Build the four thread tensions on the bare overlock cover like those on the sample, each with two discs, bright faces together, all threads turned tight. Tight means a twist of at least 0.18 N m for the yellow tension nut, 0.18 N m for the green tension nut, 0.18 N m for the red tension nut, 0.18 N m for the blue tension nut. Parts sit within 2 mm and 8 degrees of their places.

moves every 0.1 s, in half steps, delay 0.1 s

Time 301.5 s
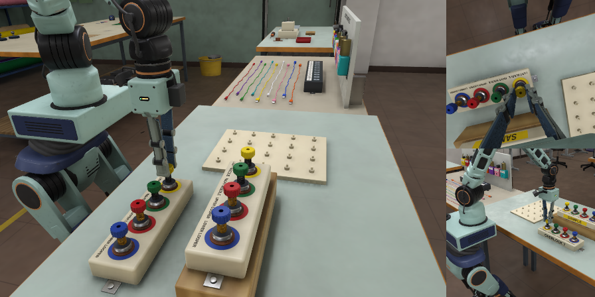C526 R470578392500600500525500597024e411451424

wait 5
R500502500500512500500
R500502500500528500500
R500502500500556500500
R500502500500584500500
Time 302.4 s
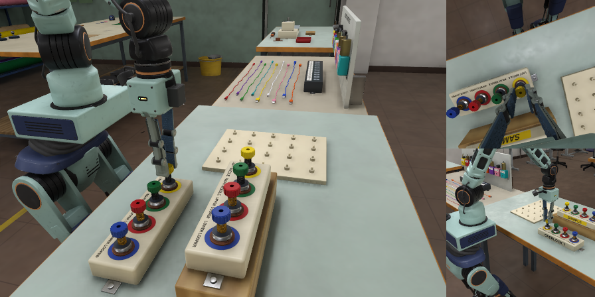C526 R470578392500600500535500594024e412450424

R500502500500596500500
R500502498500598500500
R500502498500598500500
R498502498500598500500e510498510
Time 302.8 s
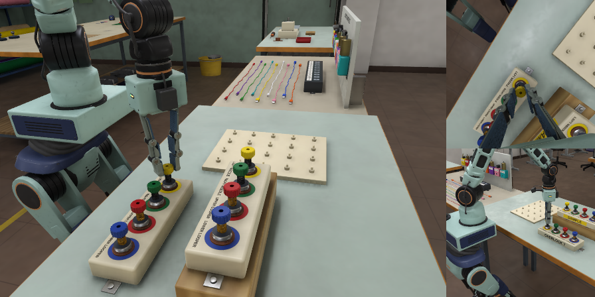C526 R470578392500600500586500550024e416449428

R498502498500600500500
R498502498500598500500
R498502498500598500500
R498502498500598500500
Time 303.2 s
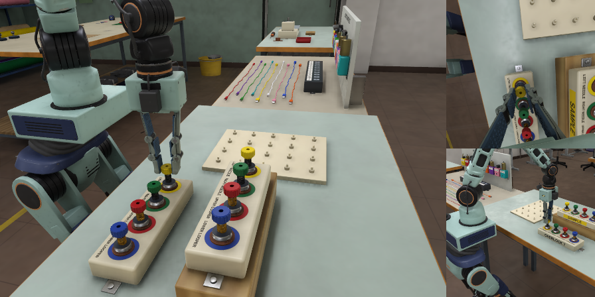C526 R470578392500600500598500478024e419449431

R498502498500598500500
R496502499500598500500
R496502499500598500500e508498509
R496502501500598500500
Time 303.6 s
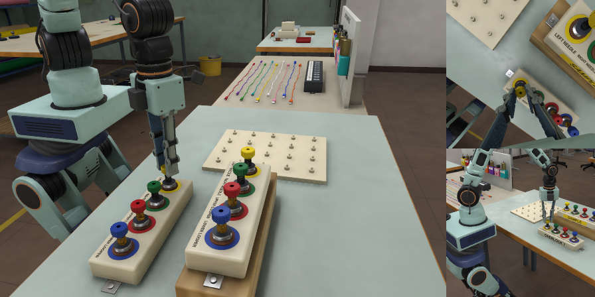C526 R471578392500600500557500418024e422448434

R496502501500596502500
R496502501500598502500
R496502501500600502500
R496502501500590502510
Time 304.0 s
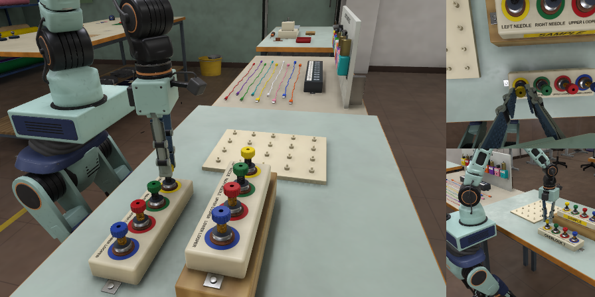C526 R471578392501600500485500401024e424448437

R498502500500552502500
R500502500500506502500e497502494
R502500500500452500500
R500500500500410500500
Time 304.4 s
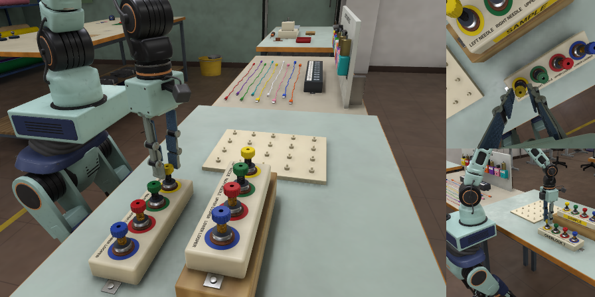C526 R470578392500600500448500414034e426448438

R500500500500396500500
R500500500500392500500
R500500500500392500500
R500500500500392500500
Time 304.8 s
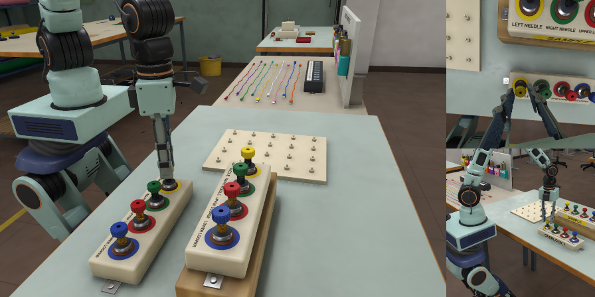C526 R470578392500600500520500402034e423448435

R500500500500392500500e483500483
R500500500500392500500
R500500500500392500500
R502500500502394500500
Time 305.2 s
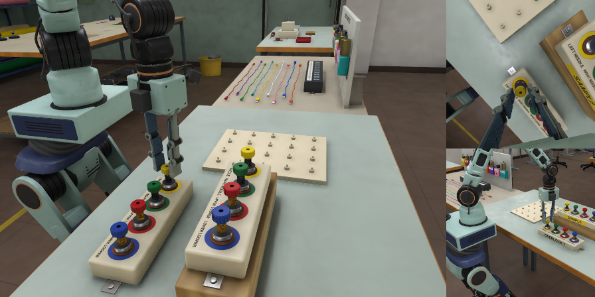C526 R470578392500600499586500449034e420448432

R500500500502390500500
R500500500500392500500
R500500500500394500500e480504479
R500500500500392500500
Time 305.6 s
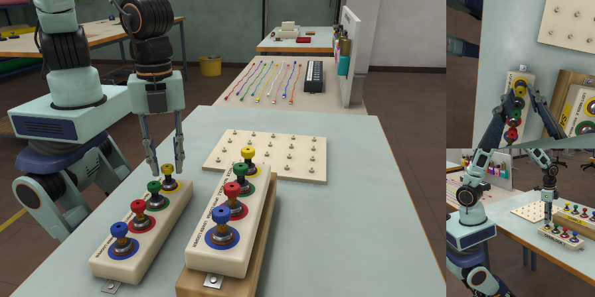C526 R470578392500600500596500528034e417449429

R500500498500392500500
R500500500500392500500
R500500500500392500500
R500500500500392500500e475510474
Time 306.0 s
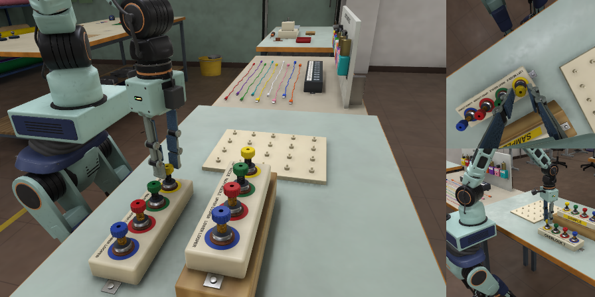C526 R471578392500600500544500590034e413450425

R500500500500392500500
R500500500500392500500
R500500500500394500500
R500500500500394500500e474516468
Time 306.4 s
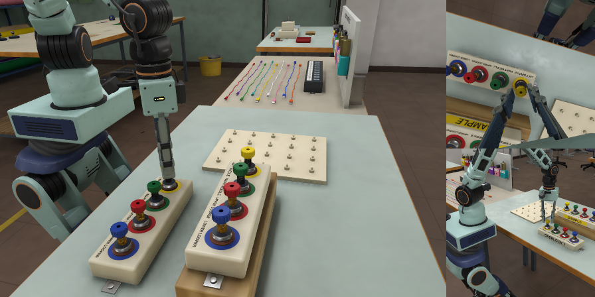C526 R470578392500600500473500596034e408452419

R500500498500392500500
R500500498500392500500
R500500500500392500500
R500500502500390500500e469530461
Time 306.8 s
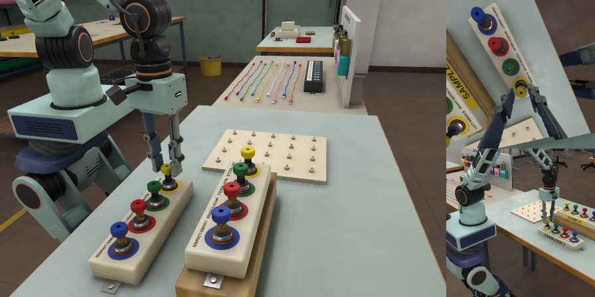C526 R470578392500600500407500537034e402456413

R500500500500392500500
R500502500500400500488
R500502500500436500500
R500500500500482500500
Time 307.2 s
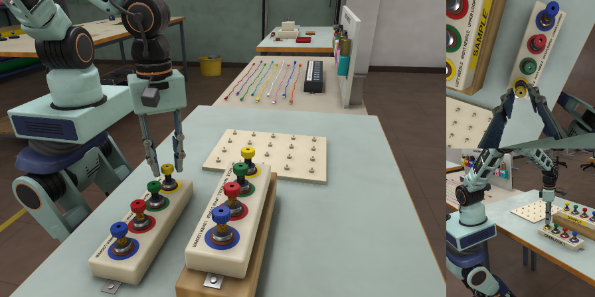C526 R471578392500600500410500457034e396463404

R500500500500538500500
R498500500500586500500
R500500502500606500500
R500500502500608500497e526474534
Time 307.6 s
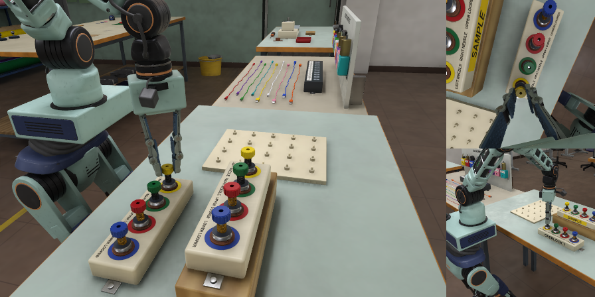C526 R470578392500600500402500479025e398461407

R500500502500610500500
R502500502500610500500
R502500502500610500500
R502500502500610500500
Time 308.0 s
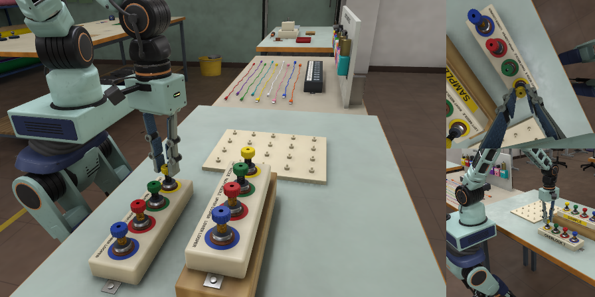C526 R470578392500600500419500558025e404455415

R502500502500610500500e523488526
R504500499500608500500
R504500499500608500500
R504500499500610500500
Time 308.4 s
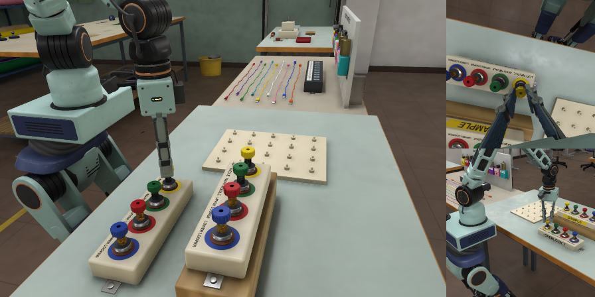C526 R470578392500600500488500599025e409452421

R504500499500610500500
R504500499500608498500
R504500497500608498500e515494516
R504500497500608500500
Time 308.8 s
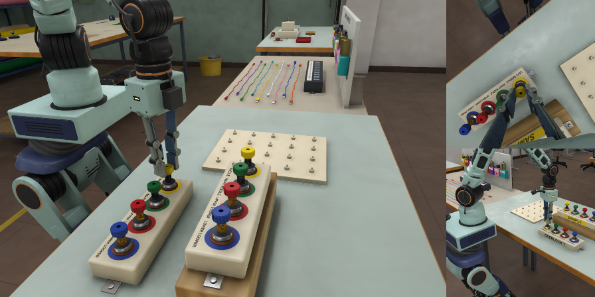C526 R470578392500600500567500575025e415450427

R504500497500612500500
R502500498498610500500
R502500498498608500500
R501500496500608500500e510498510
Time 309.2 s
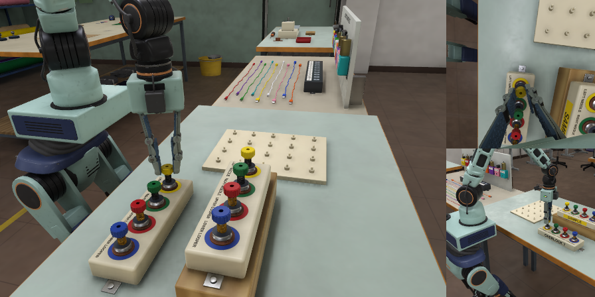C526 R470578392500600500600500500025e419449430

R499500496500612500500
R500500498498610500500
R500500498498608500500
R500500498500610500500
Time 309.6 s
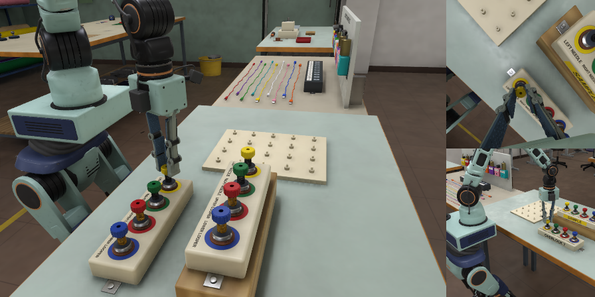C526 R471578392500600500568500427025e422448433

R498500498500610500500e510500510
R498500498500610502500
R498500500500608502500
R498500500498602500500
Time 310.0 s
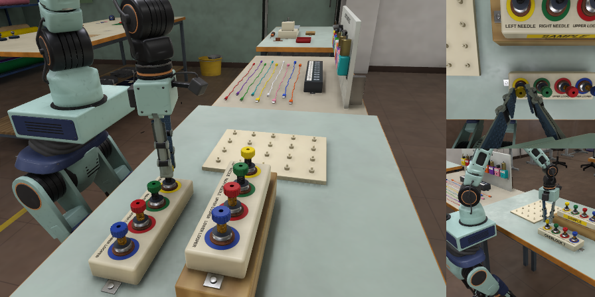C526 R471578392500600501490501401025e424448436

R498500500498564500500
hold
hold
hold
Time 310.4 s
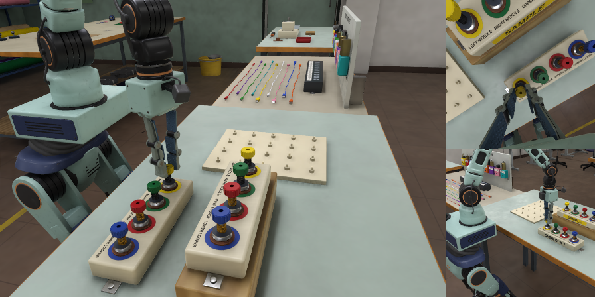C526 R471578392500600500444500417025e426448438

R498500500500496502509
R498500500500486502500
R500500500500448500500
R502500500500410500500e485500484
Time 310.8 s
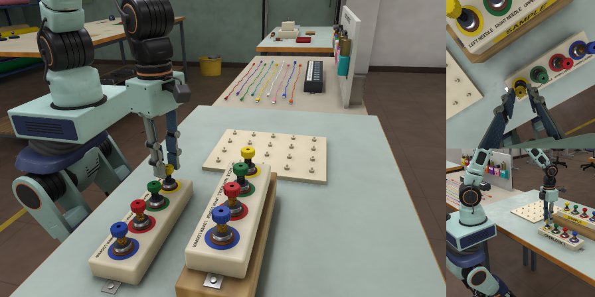C526 R470578392500600500448500414034e426448438

R500500500500394500500
R500500500500392500500
R500500500500392500500
R500500500500394500500
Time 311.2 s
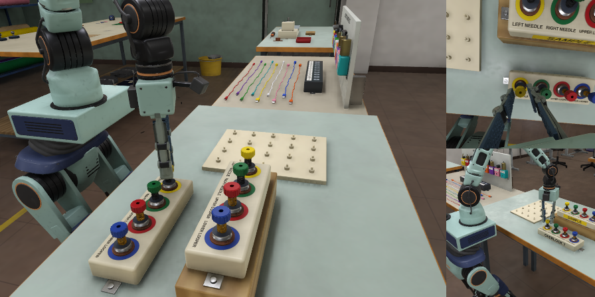C526 R470578392500600500521500402034e423448435

R500500500502394500500
R500500500502392500500
R500500498500392500500e480502481
R500500500500392500500
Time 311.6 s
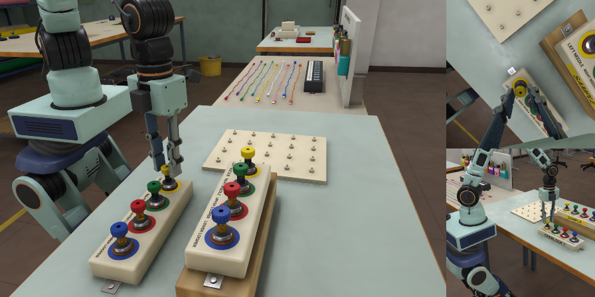C526 R471578392500600500586500448034e421449432

R500500500500390500500
R500500500500390500500
R500500500500394500500
R500500500500392500500e480506479
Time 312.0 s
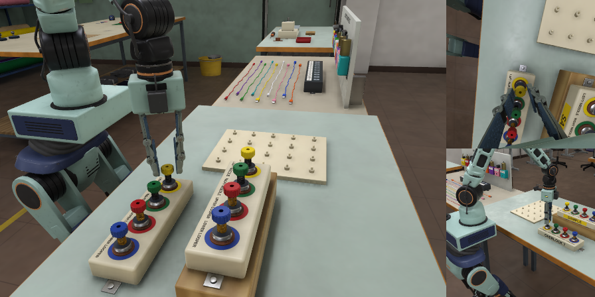C526 R471578392500600500596500529034e417449429

R500500500500392500500
R500500500500392500500
R500500500500392500500
R500500500500390500500
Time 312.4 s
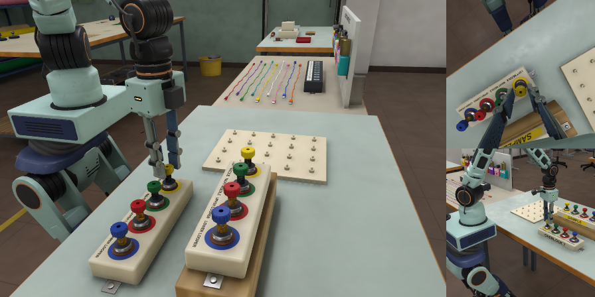C526 R470578392500600499545500590034e413450425

R500500500500392500500e474512470
R500500500500394500500
R500500498500392500500
R500500500500392500500
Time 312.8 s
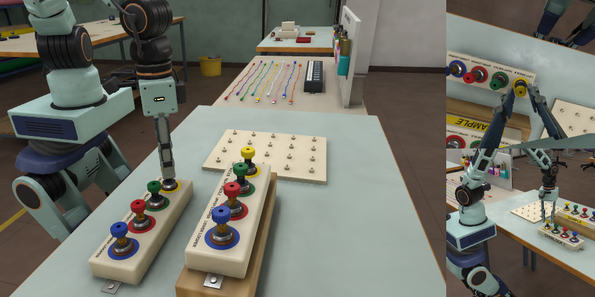C526 R470578392500600500464500593034e408453419

R500500500500392500500
R500500500500392500500e471522463
R500500500500392500500
R500502500500390500500
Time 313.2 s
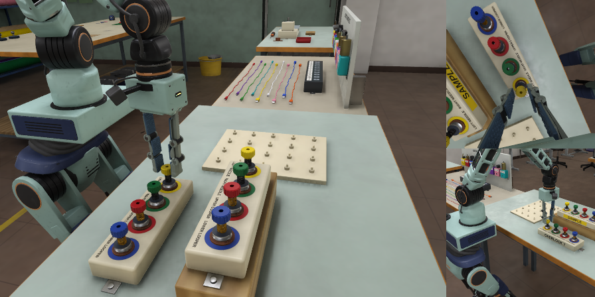C526 R470578392500600500411500546034e402456412

R500502500500394500500
R500500500500398500488
R500500498500434500500e479524475
R500500500500480500500
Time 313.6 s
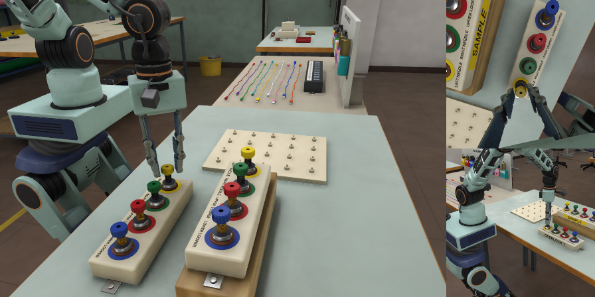C526 R471578392500600500409500458031e396462405

R500500500500540500500
R500500500500586500500
R500500500500608500500
R500500502500610500500
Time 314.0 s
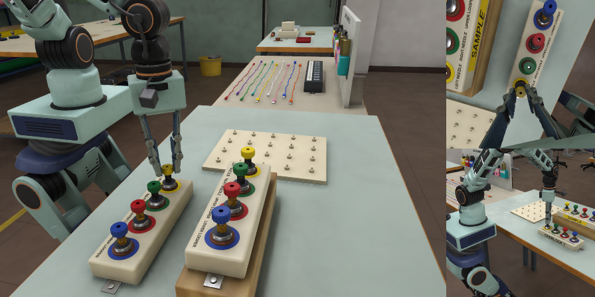C526 R470578392500600500402500479025e398461407

R500500502500610500500e528476534
R502500502500608500500
R502500502500610500500
R502500502500610502500
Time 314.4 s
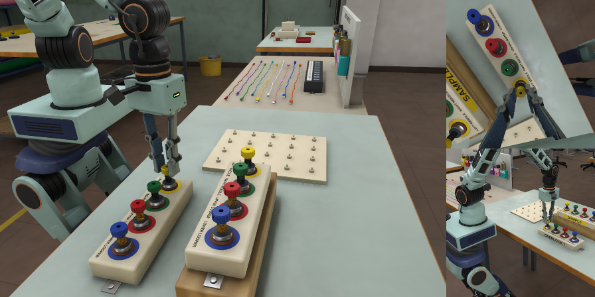C526 R470578392501600500419500558025e404455414

R502500502500608500500
R504500499500608500500e523490524
R504500499500608500500
R504500499500610500500
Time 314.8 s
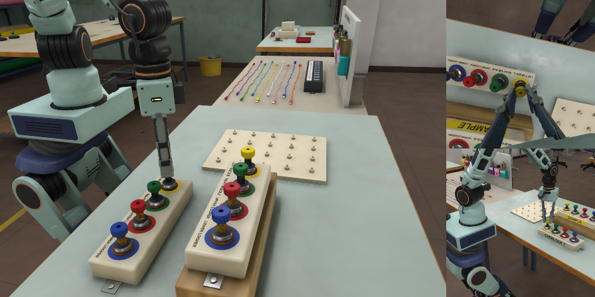C526 R470578392500600500489500599025e410452421

R504500499500608500500
R504500499500608500500
R504500497500610498500e515494516
R502500498498608498500
